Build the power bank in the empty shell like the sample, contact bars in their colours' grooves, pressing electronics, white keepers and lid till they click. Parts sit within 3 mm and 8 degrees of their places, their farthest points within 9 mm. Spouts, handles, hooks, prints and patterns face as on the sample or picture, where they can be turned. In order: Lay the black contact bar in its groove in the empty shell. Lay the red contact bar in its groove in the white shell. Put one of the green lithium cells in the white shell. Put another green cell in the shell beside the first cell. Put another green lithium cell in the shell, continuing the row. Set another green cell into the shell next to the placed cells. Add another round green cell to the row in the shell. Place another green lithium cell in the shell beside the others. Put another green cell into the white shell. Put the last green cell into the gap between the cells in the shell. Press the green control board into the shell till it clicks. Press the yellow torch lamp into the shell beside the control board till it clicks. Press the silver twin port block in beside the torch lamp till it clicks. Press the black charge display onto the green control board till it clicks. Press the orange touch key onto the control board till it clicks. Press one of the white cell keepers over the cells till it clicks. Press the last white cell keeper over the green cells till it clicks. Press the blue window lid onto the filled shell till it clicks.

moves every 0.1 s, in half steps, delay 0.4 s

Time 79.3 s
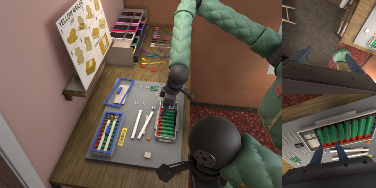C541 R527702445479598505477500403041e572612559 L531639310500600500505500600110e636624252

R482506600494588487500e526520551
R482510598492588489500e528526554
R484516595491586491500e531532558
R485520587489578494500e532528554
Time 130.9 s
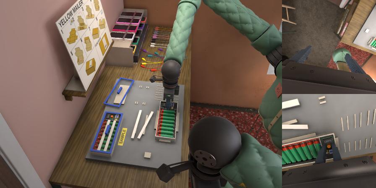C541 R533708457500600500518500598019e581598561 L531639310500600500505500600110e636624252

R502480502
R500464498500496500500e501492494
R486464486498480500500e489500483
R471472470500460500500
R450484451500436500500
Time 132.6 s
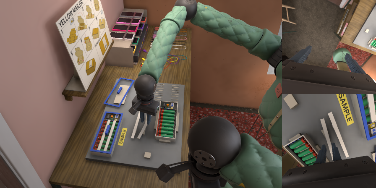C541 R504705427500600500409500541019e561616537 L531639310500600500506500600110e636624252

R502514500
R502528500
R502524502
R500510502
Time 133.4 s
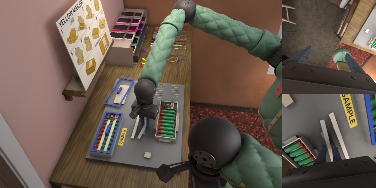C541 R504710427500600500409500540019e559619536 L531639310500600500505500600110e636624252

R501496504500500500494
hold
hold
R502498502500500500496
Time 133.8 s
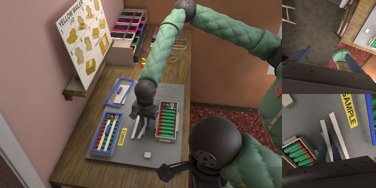C541 R504711427500600500409500540019e559618536 L531639310500600500505500600110e636624252

hold
R502498502500500500497
hold
R502498502500500500497
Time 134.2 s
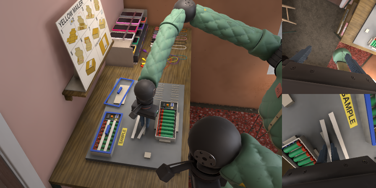C541 R504711427500600500409500540011e559618536 L531639310500600500505500600110e636624252

R502494502500500500497
R502478502500500500497
R502458502500500500497
R508444501498500500497
R520444499498496500497
R549462501500490500497
R581484500500482500497e510486511
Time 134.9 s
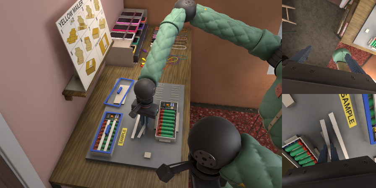C541 R504708427500600500409500540010e559618536 L531639310500600500505500600110e636624252

R603504499500476500497e508492515
R611512500500474500497e506498513
R591516499500478500497
R559514499500486500497
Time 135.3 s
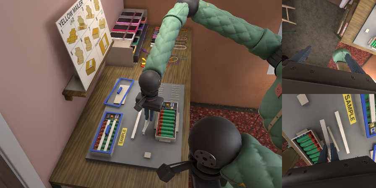C541 R511699427500600500407500536010e562613538 L531639310500600500505500600110e636624252

R528512500500494498497
R510510502
R502504502
R502500502
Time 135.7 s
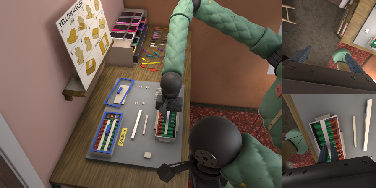C541 R531702426499600500402499520010e565610543 L531639310500600500505500600110e636624252

hold
hold
hold
hold
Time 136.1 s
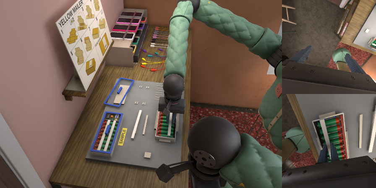C541 R533704426500600500402500518010e565612543 L531639310500600500505500600110e635624252

R501506504
R503514504
R503514504
R502508502
R502510502
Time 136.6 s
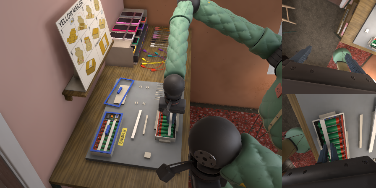C541 R533705426500600500402500518010e565612543 L531639310500600500505500600110e636624252

R502514502
R502522502
R502526502
R502526502
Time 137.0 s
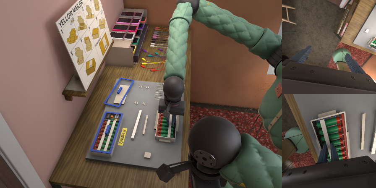C541 R533707427500600500402500518010e564613543 L531639310500600500505500600110e636624252

R502522502
R502510502
R502498502e497500490
R502496502
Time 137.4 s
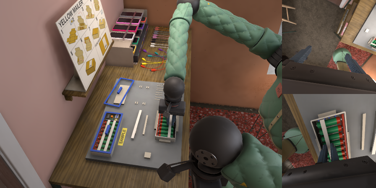C541 R533708427500600500402500518010e564614543 L531639310500600500505500600110e635624252

hold
hold
hold
R503496504500500500510
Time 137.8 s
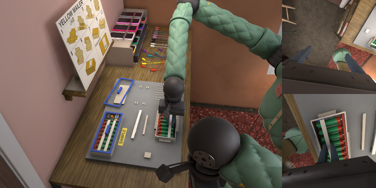C541 R533708427500600500402500518010e564613543 L530640310500600500505500600110e635624252

R503496504500500500508
hold
hold
hold
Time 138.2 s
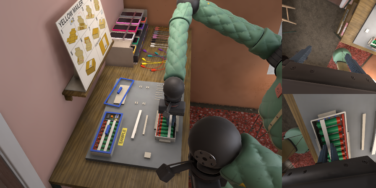C541 R533708427500600500402500519010e564613543 L531639310500600500505500600110e636624252

hold
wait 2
R500480502
R494464501
R470464504
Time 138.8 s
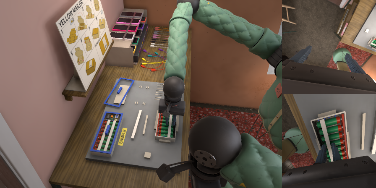C541 R533708427500600500402500519018e564613543 L531639310500600500505500600110e636624252

R441474509500502500500
R409486512500504500500e483520478
R383494513500504500500e477526469
R377506514500504502500
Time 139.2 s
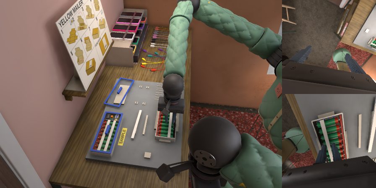C541 R531703427500600500402500518018e565612544 L531639310500600500505500600110e636624252

R387514515500504502500
R417516510500504502500
R451516507
R481510505
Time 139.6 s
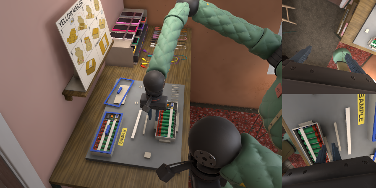C541 R510701429501600500402501521018e563614541 L531639310500600500505500600110e635624252

R496502503
hold
hold
hold
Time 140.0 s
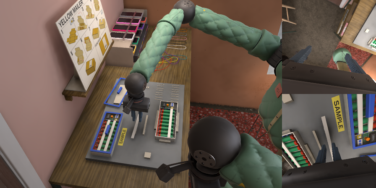C541 R494705431500600500403500523018e559620537 L531639310500600500505500600110e636624252

R502514500
R502528500
R502526502
R502512502
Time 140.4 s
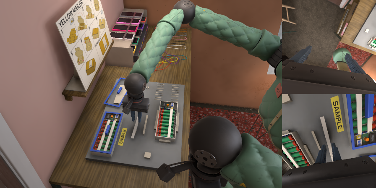C541 R494705431500600500403500523018e559621537 L531639310500600500505500600110e636624252

R502502502e494506485
hold
R502496502
hold
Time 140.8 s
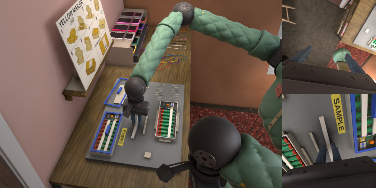C541 R494710431500600500403500523018e558623536 L531639310500600500505500600110e636624252

R502498502500500500494
hold
R502496502
R502496502500500500496
hold
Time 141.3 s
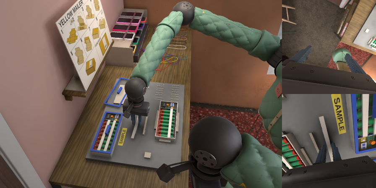C541 R494711431500600500403500523018e558622536 L531639310500600500505500600110e636624252

R502496502500500500497
R502494502
R502476502500500500497
R502454502500500500497
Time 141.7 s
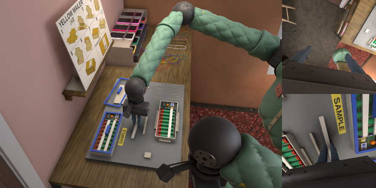C541 R494711431500600500403500523011e558622536 L531639310500600500505500600110e636624252

R509442503498500500497
R525446502500500500497
R559466499500498500497
R592484496500496500497e513480518
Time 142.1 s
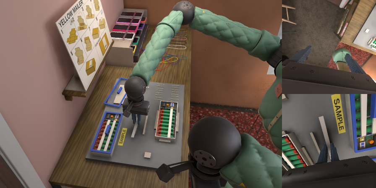C541 R494708431500600500403500523010e558622536 L531639310500600500505500600110e636624252

R615504499500494500497e513484522
R619512500500494500497e511490521
R599518499500496498497e506500513
R565516500500498498497
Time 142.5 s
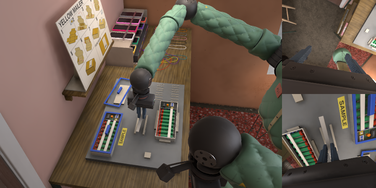C541 R503699430500600500402500522010e561616539 L531639310500600500505500600110e636624252

R530514500500498500497
R510510501500500500497
R504504501500500498497
hold
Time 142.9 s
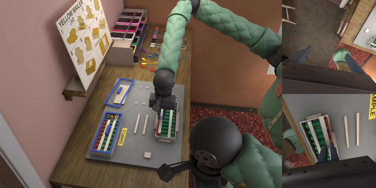C541 R524702430500600500402500519010e565612545 L531639310500600500505500600110e636624252

hold
hold
R500506502
R500516502
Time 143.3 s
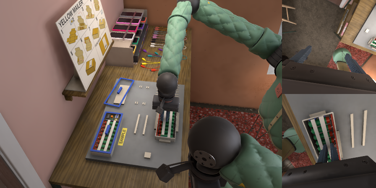C541 R526704430500600500402500518010e565613545 L531639310500600500505500600110e635624252

R502516502
R502510502
R502510502
R502514502
R502522502
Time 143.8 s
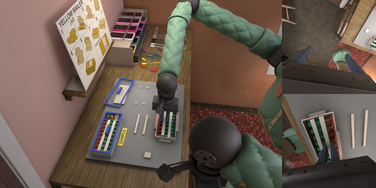C541 R526706430500600500402500518010e564614545 L531639310500600500505500600110e636624252

R502526502
hold
R503524504
R503512504
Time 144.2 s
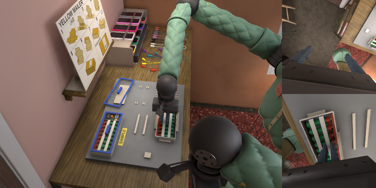C541 R526708430500600500402500518010e564615545 L531639310500600500505500600110e636624252

R503500504
R502498502
hold
R502498502500500502497
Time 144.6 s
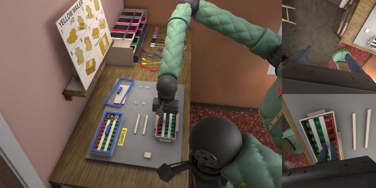C541 R526708430500600500402500518010e564615545 L531639310500600500506500600110e635624252

hold
hold
hold
hold
